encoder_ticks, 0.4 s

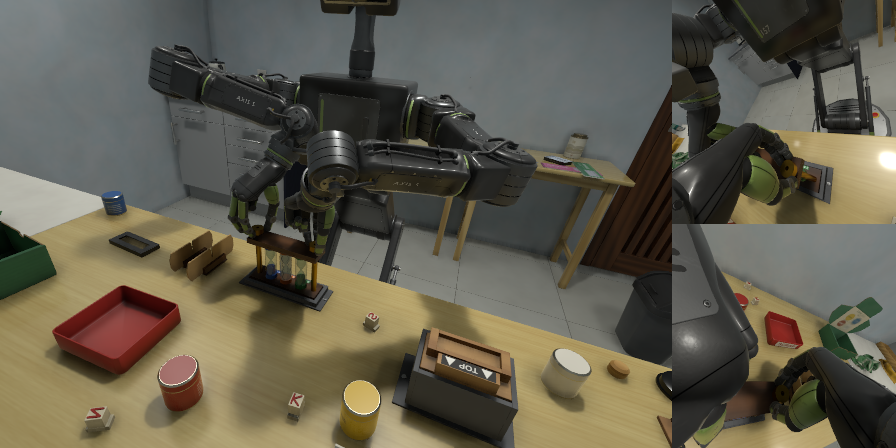R joints 105 19 -104 118 70 -100 130, 424 -64 132, 0 -1 -100, 84 -54 0, 23, tips 15 26 124, 24 62 126, 6 65 125, -10 40 66, -22 39 60. L joints 85 28 -80 83 121 -92 -82, 427 68 136, 0 0 -100, 76 65 0, 22, tips 15 -28 125, 24 -65 125, 6 -65 126, -10 -40 66, -22 -39 60. Torso joints 365. Base. Camera 913 278 466, -83 -29 -48, -37 93 7
3239,2265,869,3392,2843,908,3524,23,15,26,124,24,62,126,6,65,125,-10,40,66,-22,39,60,3011,2366,1136,2993,3429,1000,1117,22,15,-28,125,24,-65,125,6,-65,126,-10,-40,66,-22,-39,60,365,0,0,2048

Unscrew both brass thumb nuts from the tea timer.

3240,2275,867,3402,2830,923,3498,5,16,32,123,23,59,125,6,61,125,-10,40,63,-20,39,57,3007,2376,1138,3003,3427,1019,1142,3,16,-43,120,23,-59,123,6,-58,123,-10,-40,61,-20,-40,56,365,0,0,2048
